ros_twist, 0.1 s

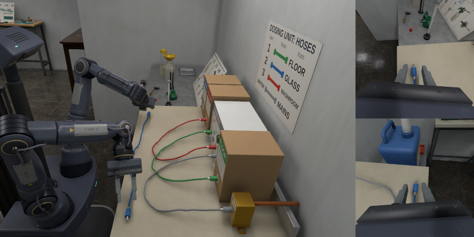R 405 -287 913, 14 -72 -68, -98 -20 0, 37. L 422 352 912, 15 72 -67, 98 -20 0, 37. Base. Camera 528 -839 1537, 5 86 -50, 100 -3 4

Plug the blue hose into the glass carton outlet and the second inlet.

right_twist: {linear: {x: -0.002, y: -0.019, z: -0.076}, angular: {x: 0.00, y: 0.00, z: 0.00}}
right_gripper: {position: 0.037}
left_twist: {linear: {x: -0.002, y: -0.008, z: -0.067}, angular: {x: 0.00, y: 0.01, z: -0.06}}
left_gripper: {position: 0.037}
cmd_vel: {linear: {x: 0.000, y: 0.000}, angular: {z: 0.00}}
